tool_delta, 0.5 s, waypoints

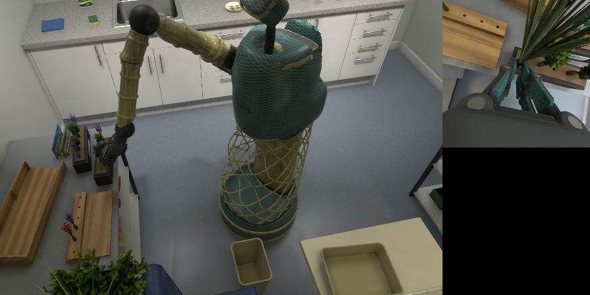R -568 1295 1082, -52 85 -10, -17 0 98, 12. Base. Camera 1463, -1 74 67, 100 2 0

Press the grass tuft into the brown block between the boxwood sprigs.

R487603514499499500499 B500500501
